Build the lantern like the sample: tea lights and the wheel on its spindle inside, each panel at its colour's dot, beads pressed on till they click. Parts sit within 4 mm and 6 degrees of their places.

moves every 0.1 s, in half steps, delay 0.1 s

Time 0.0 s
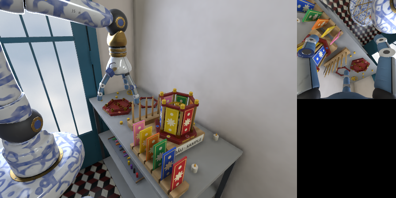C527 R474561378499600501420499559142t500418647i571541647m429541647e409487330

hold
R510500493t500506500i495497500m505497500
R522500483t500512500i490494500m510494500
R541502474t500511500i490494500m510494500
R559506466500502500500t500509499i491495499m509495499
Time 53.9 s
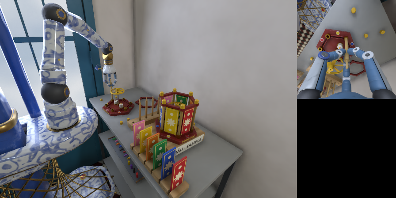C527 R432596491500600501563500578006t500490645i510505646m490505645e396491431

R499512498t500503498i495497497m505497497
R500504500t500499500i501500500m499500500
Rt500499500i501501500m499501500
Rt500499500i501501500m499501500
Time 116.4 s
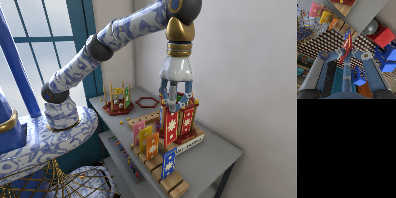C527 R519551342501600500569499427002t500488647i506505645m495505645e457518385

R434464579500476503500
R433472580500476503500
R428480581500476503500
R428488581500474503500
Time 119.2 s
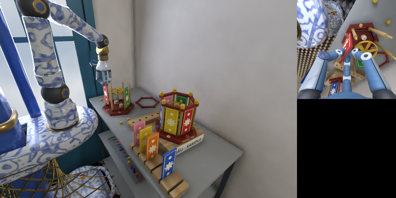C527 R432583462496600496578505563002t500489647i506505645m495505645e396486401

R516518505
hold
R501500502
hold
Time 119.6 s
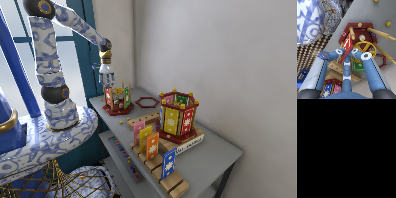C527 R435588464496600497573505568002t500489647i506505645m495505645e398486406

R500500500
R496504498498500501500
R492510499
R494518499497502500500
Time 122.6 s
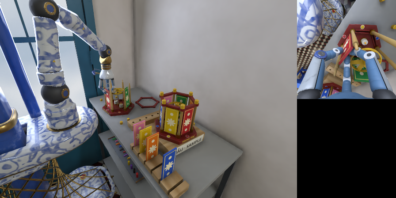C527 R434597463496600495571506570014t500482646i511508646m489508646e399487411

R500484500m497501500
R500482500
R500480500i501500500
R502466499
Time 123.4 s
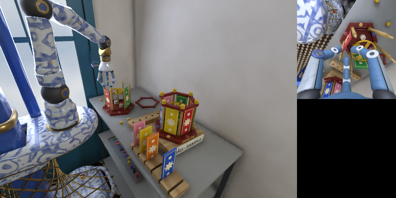C527 R435583462496600496574506567026t500479646i518510646m482511646e397486403

R549468436499536498500t500504499i495497498m505497498
R550482433498536497500t500499501i501501501m499501501
R552488429499538496500
R552492426499538498500
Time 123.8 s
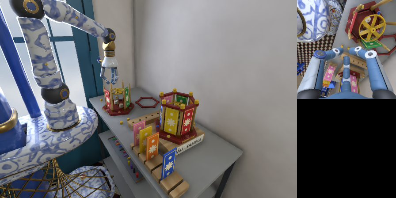C527 R446575448496600497589505545018t500482646i514508645m486508645e395486394

R552494423499536498500t500499500
R554498422498536497500e502500489
R554500419498536497500
R556504418499536496500
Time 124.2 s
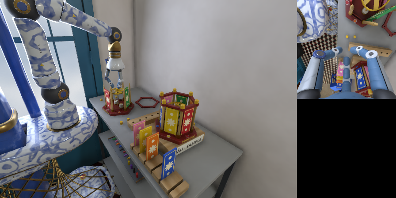C527 R457574434497600498598504522024t500479647i517510647m483510647e395486391

R556506418499536496500
R555508416499536498500
R555510416499536498500
R556514418498536497500
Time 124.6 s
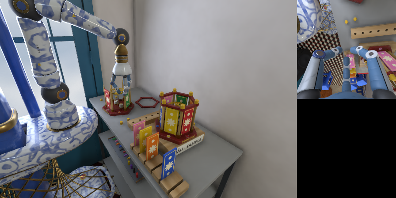C527 R469575415498600499600502494025t500479646i517510647m483510647e397486395

R558516417498536497500
R558518417500536497500
R558520417500536497500
R558522417499536498500
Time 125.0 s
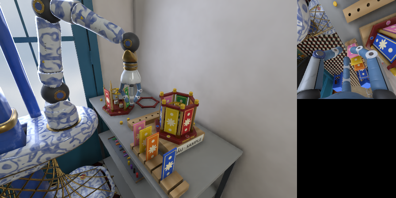C527 R481578397498600499594501466025t500479646i517510647m483510647e408487406

R559524418499536498500
R559528418499536496500
R556530421499536496500
R554530425500536497500
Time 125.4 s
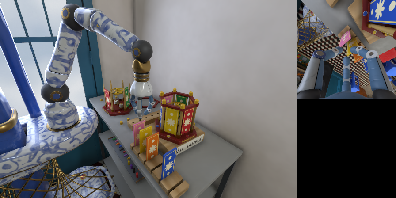C527 R494583378499600500581501441025t500479646i517510647m483510647e429495413

R550530433500532497500
R539526448499524498500
R526518468499516498500e537528492
R513510488e517516500
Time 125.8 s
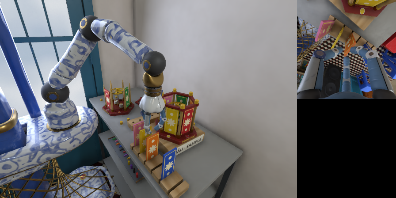C527 R506590361499600500562501421025t500479646i517510647m483510647e445504409

hold
R500500500
hold
R500502500
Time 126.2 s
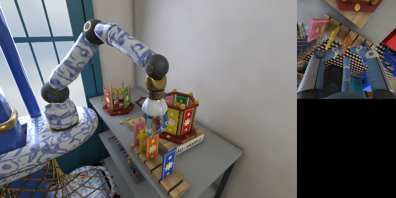C527 R508591359500600500559500419025t500479646i517510647m483510647e447506409

R500516500
R500530500500502500500
R500532500
R500526500t500503500i497498500m502498500
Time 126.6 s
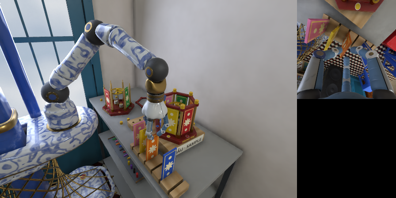C527 R508594359500600500559500419025t500479646i517510647m483510647e448507409

R500518500t500505500i495497500m504497500
Rt500505500m504497500
Rt500505500i495497500m505497500
Rt500505500i495497500m505498500
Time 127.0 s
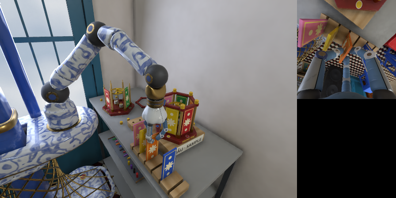C527 R508598359500600500558500419016t500484647i513508647m485508647e450508409

Rt500505500i495497500m505497500
Rt500499500i499499500m505497500
R500498500t500499499i500499499m505496499
R500482500m506496499
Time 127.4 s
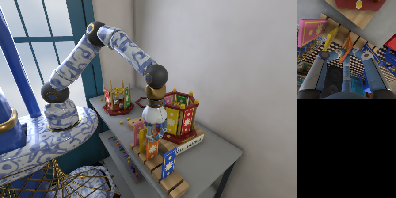C527 R508598359500600500558500419009t500487647i510506648m490507647e449508409

R500458500t500506498i494496497m504497497
R500432500t500513495i486492493m510494493
R500414500t500518491i481489487m516490487
R497404502t500517491i482488487m517488487
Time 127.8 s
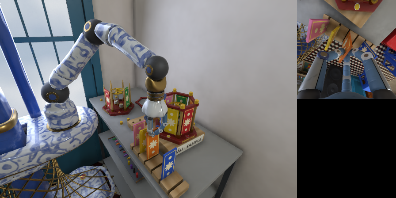C527 R508589359501600500558500419003t500487647i507505646m494505646e447506409

R494400505500502500500i482488487
R487402512500504500500e472480503
R478406524500506500500
R464424545501508502500m518489486
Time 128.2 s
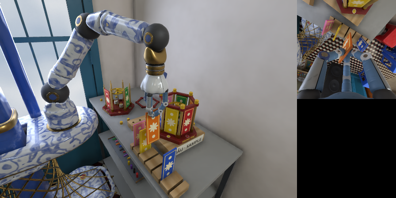C527 R506568360501600500557499418002t500488646i505505645m494504646e440501408

R453444560502512503500
R444472572504514502500
R439496578503514500500
R439514578502516503500
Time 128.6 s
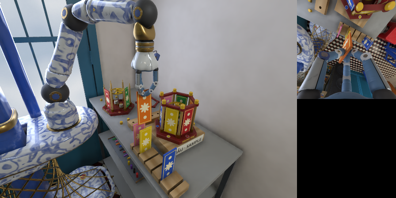C527 R498555371501600501552500414002t500488646i505505645m495504646e425493411

R442526579502516503500
R446532578502514503500
R444534579504512502500
R447536580503512500500
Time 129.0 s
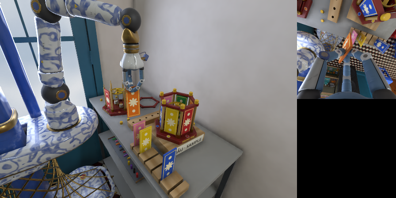C527 R483560391500600503540502409002t500488646i505505645m495504646e404487402

R447538580503512500500
R450536580504512502500
R454538582504510502500e489502478
R455540584501510502500e497500490
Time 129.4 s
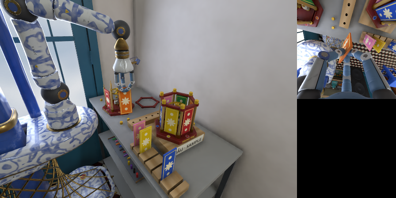C527 R471569409499600504532504405002t500488646i505505645m495504646e395487387

R455538584501508502500
R456538585504508502500
R460538587504506502500
R464536589503504500500
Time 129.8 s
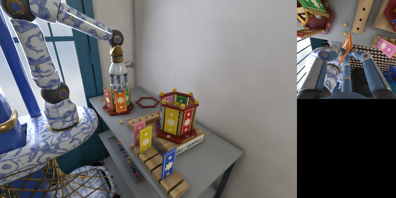C527 R461577427499600505526505404002t500488646i505505645m495504646e395487388

R468536591503504500500
R472532589
R478528584503502500500
R486522565
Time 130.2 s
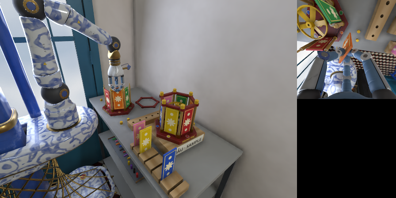C527 R453585447499600505524505403002t500488646i505505645m495504646e398486398

R493514540
R497506520
hold
R501500502501500502500
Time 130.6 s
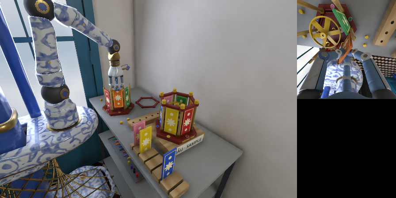C527 R451589457499600506523506403002t500488646i505505645m495504646e399486405

hold
hold
R502512499500498500500
R500524500
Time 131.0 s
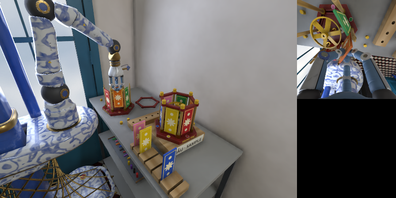C527 R451589457498600506523506403002t500488646i505505645m495504646e400486406

R500528500500498500500
R499526498
R500516500
hold
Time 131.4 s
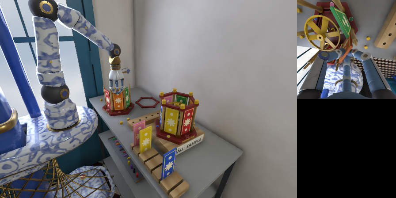C527 R451594457498600506524506403002t500488646i505505645m495504646e401487409

hold
hold
hold
R500502500500494500500t500515492i484489488m516490488
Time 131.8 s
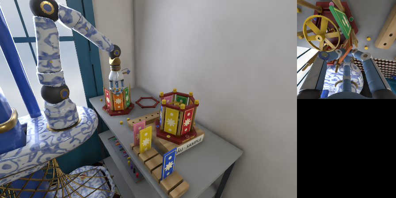C527 R451595457498600506524506403002t500488646i505505645m495504646e401487410

R500502500500490500500t500512494i487491491m513491491
R501504502t500510495i489492493m511493493
R501504502500498500500t500509496i491493494m510494494
R500504500t500508496i492494495m509494495
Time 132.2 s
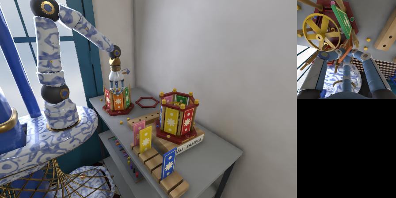C527 R451596457498600506528506404002t500488646i505505645m494504646e401487410

Ri493494495m508495495
Rt500508497i493495496m507495496
Rt500507497i494495496
Rt500505498i495496497m505496497
Rt500502499i498499499m502499499
R500504500t500499500i501500500m499500500
Ri501500500m499501500
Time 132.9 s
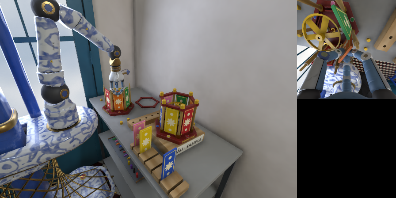C527 R451596457498600506529506404004t500487647i506505646m494505646e401487411

R500504500t500499500i502501500m499501500
Rt500498500m498501500
Rt500494499i507503500m494503500
R502496499t500491499i511505500m490505500
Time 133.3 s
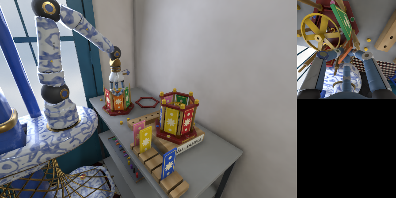C527 R451597457498600506529506404009t500484647i508507646m491506647e401487411

R502488499t500494499m491505500
R500484500t500499500m494503500
R500484500t500501500
R500484500
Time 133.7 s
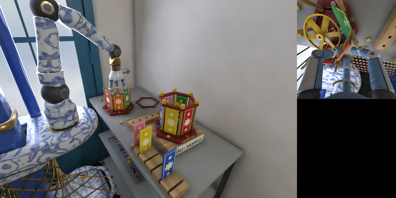C527 R451595457498600506529506404027t500477646i518511646m483511646e401487410

R500480500m499500500
R500470497
R504462492t500502500i499499500m501499500
R517466470500498500500t500503499i497498499m504498499
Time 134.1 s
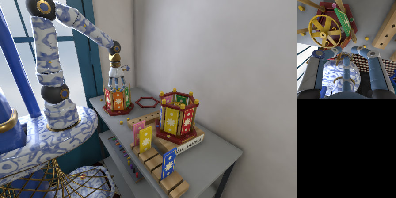C527 R452590457498600506529506404028t500478646i519511646m481511646e400486407

R534474445499496498500t500501500i499499500m501499500
R546482425497494500500t500502499i497498499m503498499
R552490416497492500500t500500501i501500501m499501501
R554496412497492500500
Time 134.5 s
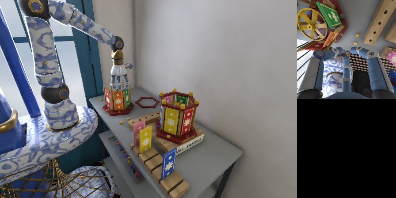C527 R458584446498600506532506405023t500480646i517510646m483509646e399486401

R553498410499494498500t500499501
R553500410499494498500m499500500
R553500410497492500500
R551500412497492500500
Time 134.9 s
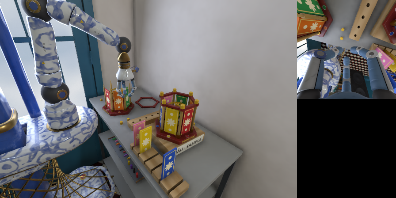C527 R472583424498600505538506407025t500480647i518510647m483510647e401486401

R551500412496492498500
R551500412496492498500e542510543
R552500413497492500500e554516545
R554500412499492498500e561520534
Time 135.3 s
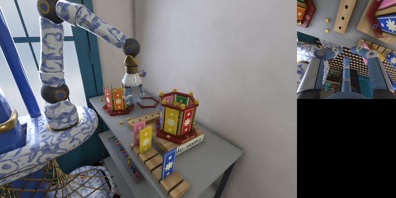C527 R483583404499600504543504410025t500480647i518510647m482510647e408487408

R553502410499494498500
R551502412496492498500
R552502413496492498500
R552502413499492498500
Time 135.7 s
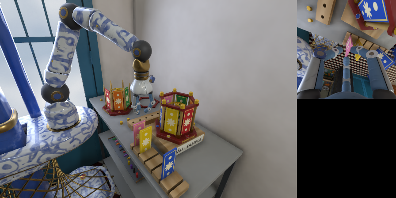C527 R494583386499600503548503412025t500480647i518510647m482510647e424493414

R551504412499492498500
R552506413498494497500
R552506413498494497500
R552508413499492498500
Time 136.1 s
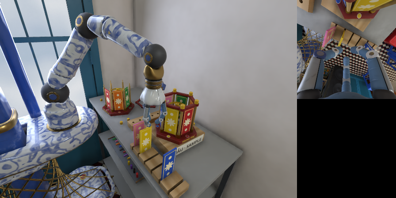C527 R507584364499600502553502415025t500480647i518510647m482510647e440501409

R554514415499492498500
R552518419498494497500
R546522428498496497500
R535520446499496498500
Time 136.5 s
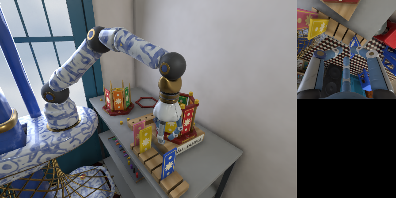C527 R518588345500600501558501418025t500480647i518510647m482510647e454512397

R524516465
R512508486
R505502496
R500498500
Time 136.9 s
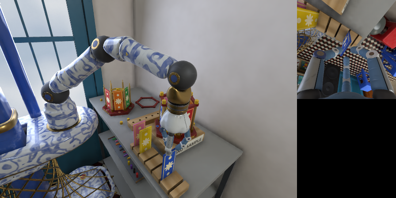C527 R523591339500600501559501419025t500480647i518510647m482510647e460520389

R500498500499500498500
hold
R498502501
R498516501
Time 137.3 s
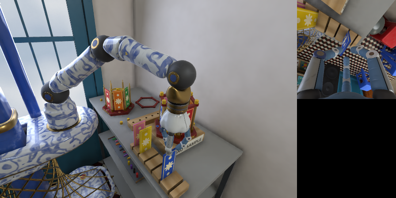C527 R523591339501600500559500419025t500480647i518510647m482510647e460520390

R500530500
R502534499
R500528500t500503500i497499500m503499500
R498516501t500506500i495498500m505498500
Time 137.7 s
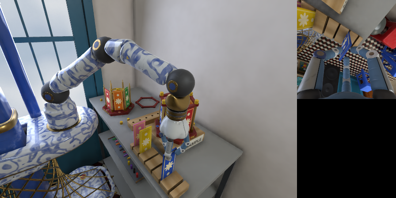C527 R523596339500600500559500419025t500480647i518510647m482510647e460521390

R500506503i495497500m505498500
R501502502t500506500i495497500m505497500
Rt500506500i495497500m505497500
Rt500506500i495497500m505497500
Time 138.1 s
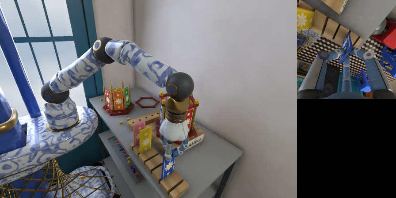C527 R523599339501600500559500419012t500487647i512507647m488507647e461521390

Rt500500499i500499499m505496499
R500496500m506496499
R499480498m506495499
R498460501t500507497i494496497m504497497
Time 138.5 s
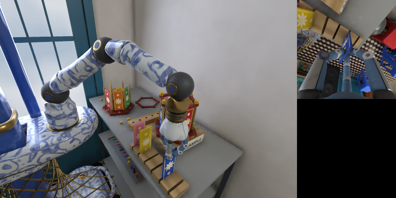C527 R523598339501600500559500419008t500486647i511507646m493506647e461521390

R496438508500498500500t500514494i486492493m510493492
R494420519500492500500t500519490i481489488m515489487
R486416538500480500500t500519490i484488489m516487487e472462529
R478420557498472501500t500517491i484488488m517488486e464454542
